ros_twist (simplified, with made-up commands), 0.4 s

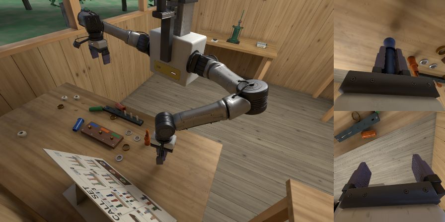R 377 -242 300, 0 0 -100, 0 -100 0, 94. L 506 318 92, 0 0 -100, 35 -94 0, 20. Base. Camera 828 548 692, -61 -43 -67, -62 78 6

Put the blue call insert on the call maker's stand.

right_twist: {linear: {x: 0.000, y: 0.000, z: 0.000}, angular: {x: 0.00, y: 0.00, z: 0.00}}
right_gripper: {position: 0.094}
left_twist: {linear: {x: 0.065, y: -0.256, z: 0.035}, angular: {x: 0.00, y: 0.00, z: -0.59}}
left_gripper: {position: 0.012}
cmd_vel: {linear: {x: 0.000, y: 0.000}, angular: {z: 0.000}}
